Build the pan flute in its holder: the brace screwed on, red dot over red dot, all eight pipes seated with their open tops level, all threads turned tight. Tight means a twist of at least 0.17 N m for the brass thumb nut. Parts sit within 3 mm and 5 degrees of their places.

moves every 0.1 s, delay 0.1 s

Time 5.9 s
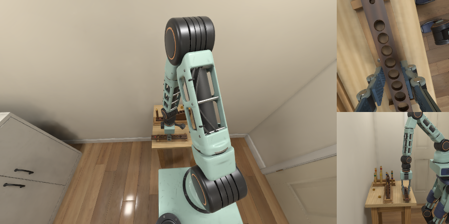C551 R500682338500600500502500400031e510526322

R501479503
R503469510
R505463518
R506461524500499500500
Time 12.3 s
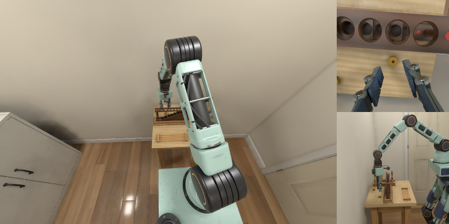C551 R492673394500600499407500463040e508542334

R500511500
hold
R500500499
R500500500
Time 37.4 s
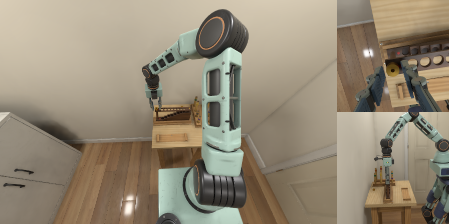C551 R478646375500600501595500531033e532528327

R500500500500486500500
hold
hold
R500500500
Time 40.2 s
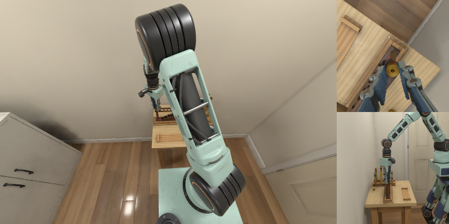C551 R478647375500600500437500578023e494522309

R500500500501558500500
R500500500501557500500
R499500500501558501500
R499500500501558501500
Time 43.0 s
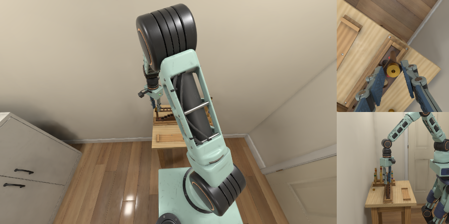C551 R478647375501600500410500543034e500521311

R500500500500443499500
R500500500500443499500
R500500500499442499500
R500500500499441500500
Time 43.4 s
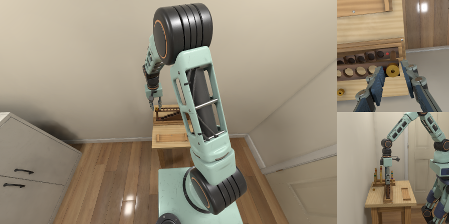C551 R478647375501600501409501459034e507521315

R500501500499441500500
R501500500500442499500
R500500500500443499500
R500500499499443499500
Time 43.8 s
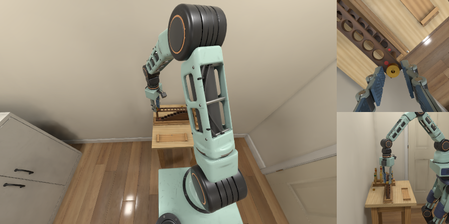C551 R478647375500600501475501403034e514521318

R500500500499442500500
R500500500500442500500
R500500500500442500500
R500500500500443499500
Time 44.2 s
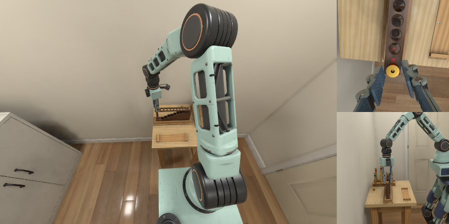C551 R478647375500600500559500419034e522523322

R500500500500443499500
R500501500500442499500e514506507
R500500500499443500500
R500500500499446500500
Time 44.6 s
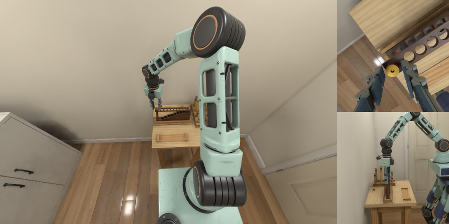C551 R478647375501600501600499493034e529526325

R501500500500455500500
R500500499500470500481
R499500500500487500500
hold
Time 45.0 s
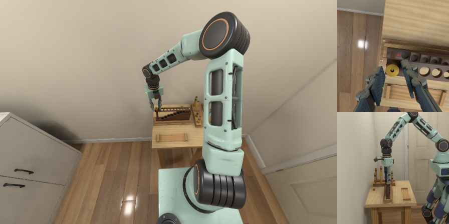C551 R478646375500600500588500548032e533528327

R500500500500500500500
hold
hold
R500500500500513500500
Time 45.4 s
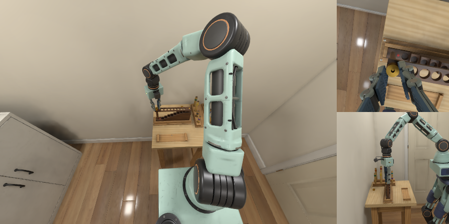C551 R478646375500600500587500549023e533528327

R500500500500535500500
R500500500500550500500
R500500500500555501500
R500500500501555501500
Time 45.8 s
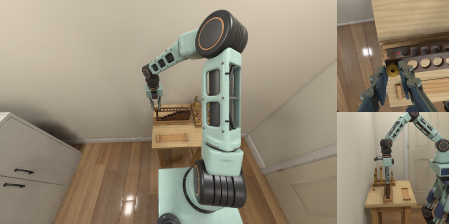C551 R478647375500600500600500496023e527525324

R500500500501555500500
R500500500500554500500
R500500500500555501500
R501500500500555501500
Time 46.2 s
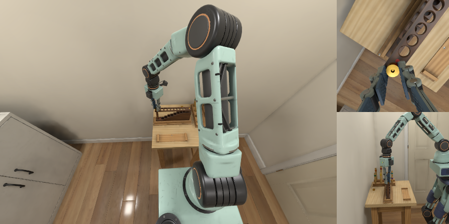C551 R478647375500600500564500423023e521523321

R501500500500555500500
R500500500500554500500
R500500500501555500500
R500500500501555500500
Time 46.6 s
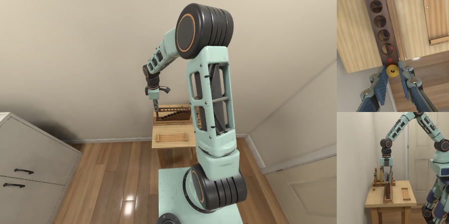C551 R478647375500600500486500401023e514521318

R500500500501556500500
R500500500500554500500
R500500500500554500500
R500500500501555501500
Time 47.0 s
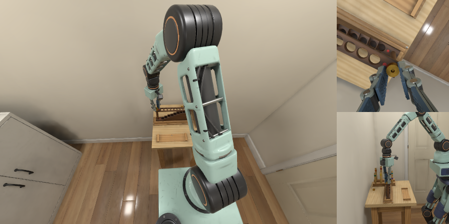C551 R478647375500600500417500444023e507521315

R500500499501555501500
R500500499500555500500
R500500500500554500500
R500500500500555500500
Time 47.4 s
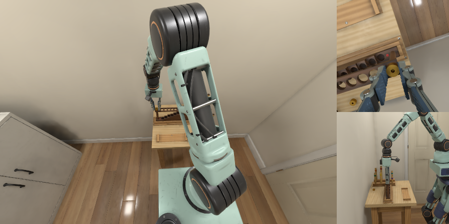C551 R478647375500600500403500524023e501521312

R500500500501555501500
R499500500501555501500
R499500500501554500500
R499500500501554500500
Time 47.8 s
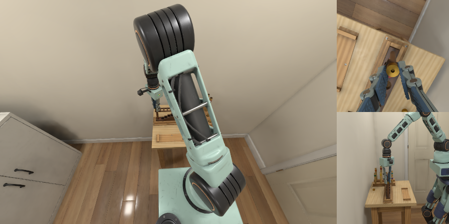C551 R478647375500600500452500588023e494522309

R500500500501555501500e481505492
R500500500501550501500
R500500500501540500500
R500500500500530500500
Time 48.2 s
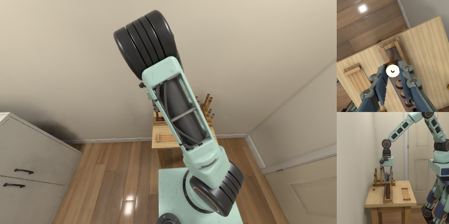C551 R478647375500600500528500596023e487524305

R500500501500523500500
R500500500501518500500
R500500500501514500500
R500500500501512500500
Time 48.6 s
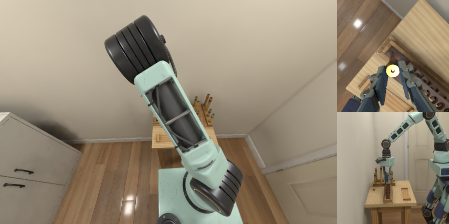C551 R478647375500600500557500582023e484525304

R500500500500511500500
R500500500500510500500
R500500500500510500500
R500500500500509500500
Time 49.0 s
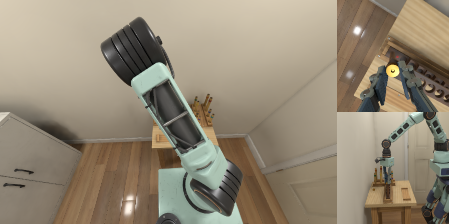C551 R478647375500600500570500571023e483526304

R500500500500506500500
R500500500500504500500
R500500500500503500500
R500500500500503500500
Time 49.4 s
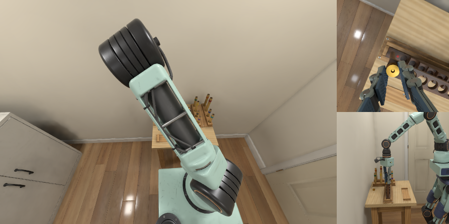C551 R478647375500600500576500565023e482526304

R500500500500504500500
R500500500500506500500
R500500500500508500500
R500500499500509500500
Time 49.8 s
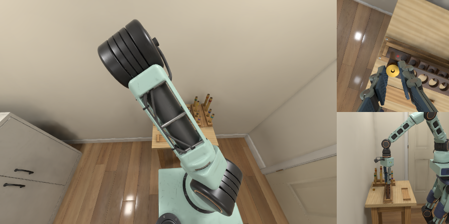C551 R478647375500600500580500560023e482527304

R500500499500510500500
R500500499500510500490
R500500500500510500500
R500500500500510500500
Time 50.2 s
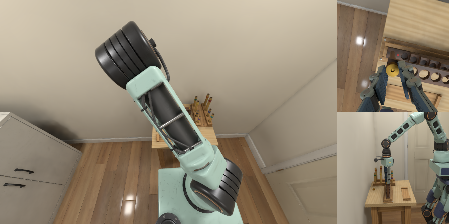C551 R478647375500600500588500548022e480527303

R500500500500510500500
R500500500500509500500
R500500500500499500500
hold
